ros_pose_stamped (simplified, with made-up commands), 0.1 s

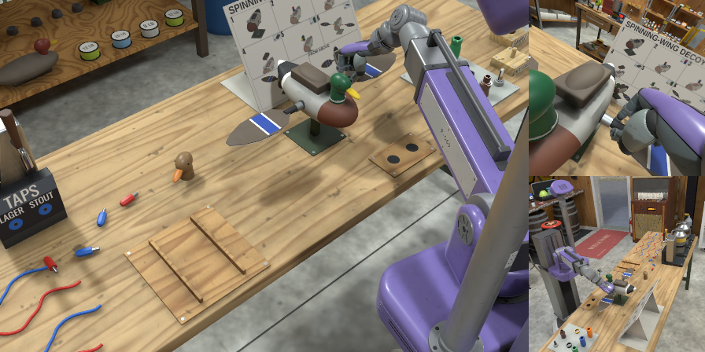R 667 -55 136, -10 25 -96, 96 28 -2, 0, tips 12 42 120, 15 64 122, 7 33 70, -8 29 64, -17 31 57. Base. Camera -361 667 1043, 64 -30 -71, -44 -90 -1
pose: {position: {x: 0.6670, y: -0.0547, z: 0.1356}, orientation: {x: -0.597, y: -0.790, z: -0.073, w: 0.116}}
gripper: {position: 0.0000}
thumb: {thumb_x: 0.0116, thumb_y: 0.0419, thumb_z: 0.1196}
index: {index_x: 0.0154, index_y: 0.0642, index_z: 0.1224}
middle: {middle_x: 0.0070, middle_y: 0.0327, middle_z: 0.0703}
ring: {ring_x: -0.0076, ring_y: 0.0288, ring_z: 0.0642}
little: {little_x: -0.0170, little_y: 0.0308, little_z: 0.0566}
base: {forward: 0.0000, left: 0.0000, turn_left: 0.000}

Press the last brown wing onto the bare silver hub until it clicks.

pose: {position: {x: 0.6673, y: -0.0486, z: 0.1365}, orientation: {x: -0.592, y: -0.794, z: -0.074, w: 0.118}}
gripper: {position: 0.0004}
thumb: {thumb_x: 0.0246, thumb_y: 0.0857, thumb_z: 0.0825}
index: {index_x: 0.0288, index_y: 0.0098, index_z: 0.0861}
middle: {middle_x: 0.0069, middle_y: 0.0326, middle_z: 0.0699}
ring: {ring_x: -0.0082, ring_y: 0.0293, ring_z: 0.0624}
little: {little_x: -0.0165, little_y: 0.0309, little_z: 0.0574}
base: {forward: 0.0000, left: 0.0002, turn_left: 0.000}
